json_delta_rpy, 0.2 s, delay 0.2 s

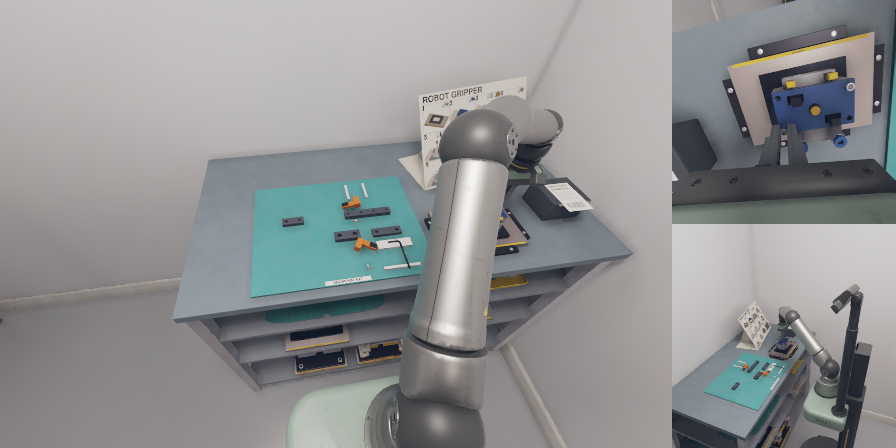R 516 -404 101, 0 0 -100, 12 99 0, 8. Base. Head -9 49. Camera 10 138 661, 65 -10 -75, -15 -99 0

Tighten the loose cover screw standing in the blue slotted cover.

{"arm": {"grip": 0.21}}
